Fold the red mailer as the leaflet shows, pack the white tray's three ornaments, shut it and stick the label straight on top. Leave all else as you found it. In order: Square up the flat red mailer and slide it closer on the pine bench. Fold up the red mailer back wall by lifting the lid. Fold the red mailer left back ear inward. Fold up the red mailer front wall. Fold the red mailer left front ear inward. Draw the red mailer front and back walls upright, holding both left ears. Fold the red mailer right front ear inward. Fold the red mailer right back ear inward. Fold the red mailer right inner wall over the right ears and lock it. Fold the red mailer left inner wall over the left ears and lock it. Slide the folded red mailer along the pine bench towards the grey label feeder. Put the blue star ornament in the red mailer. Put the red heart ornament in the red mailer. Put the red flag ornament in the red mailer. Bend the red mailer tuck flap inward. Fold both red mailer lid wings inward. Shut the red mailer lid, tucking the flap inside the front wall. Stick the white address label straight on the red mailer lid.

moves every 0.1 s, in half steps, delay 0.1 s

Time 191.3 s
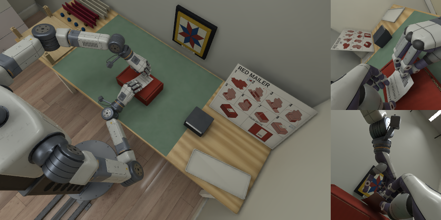C567 R471734386558540571525408531000t515543623i521554625m504553625r488549621l473552610e472737268 L478732401513598516416503554035t515478625i521428625m504428625r488427622l472425610e371680414

L510532485
L507530493
R500500500 L511520507
L519512523
L526510533
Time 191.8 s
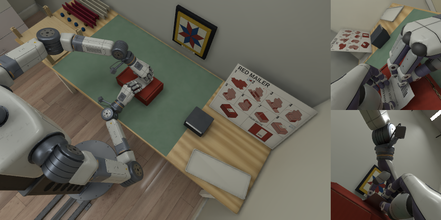C567 R471734386558541571525409532000t515543623i521553625m504553625r488549621l473552610e472737268 L481737398514598516416503554035t514479625i521428625m504428625r488427622l472425610e375684411

L528508536
L517498524t498499499
L503486508498502502500
L491482491489502507500t498500499
L484484480480502514500t499500500
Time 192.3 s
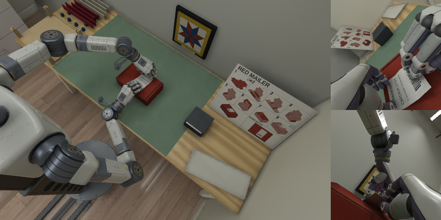C567 R471735386558541571526409532000t515543623i521553625m504553625r488549621l473552610e472737268 L485736403512598515416502554035t515478624i521428625m504428625r488427622l472425610e379684409

L481494475475500519500e511492495
L481500475477500519500t500500501
L486508482486500512500
L489518489
L495528493
